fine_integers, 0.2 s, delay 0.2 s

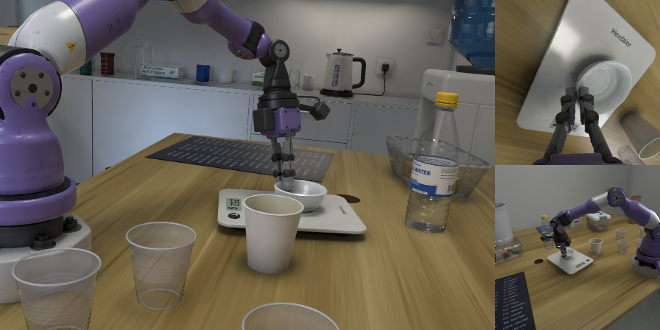R 407 26 52, 0 -27 -96, 0 -96 27, 4. Camera -97 -540 264, 58 78 -24, 81 -58 7
40655,2633,5244,28705,-8,30,353

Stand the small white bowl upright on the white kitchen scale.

40655,2634,5144,28725,-15,14,2553
